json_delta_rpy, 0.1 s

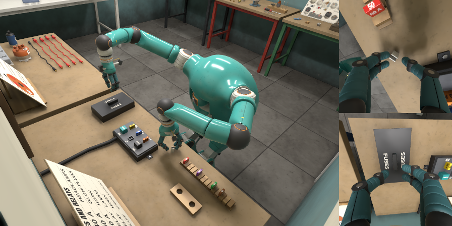R 562 -254 951, -1 8 -100, -17 98 8, 27, tips 0 -23 146, 12 22 147, -12 22 147. L 460 170 832, -12 12 -99, 94 -30 -15, 26, tips 0 22 146, 12 -20 146, -12 -21 146. Base. Camera 906 717 1641, -46 -60 -65, -82 57 6

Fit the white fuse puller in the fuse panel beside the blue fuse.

{"left": {"position": {"x": -0.1, "y": -0.1, "z": -0.6}}}
